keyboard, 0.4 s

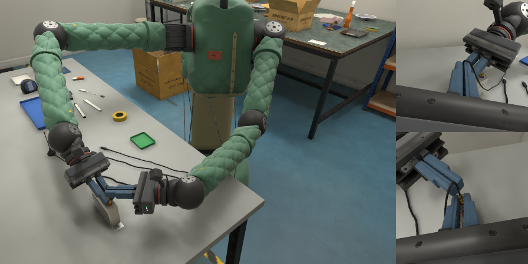R -235 598 530, 62 57 -54, -66 0 -75, 8. L -219 566 524, -100 4 2, 2 0 100, 2. Camera 689, 1 57 82, 100 -2 0

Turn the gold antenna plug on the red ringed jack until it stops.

R> x8 L> z2
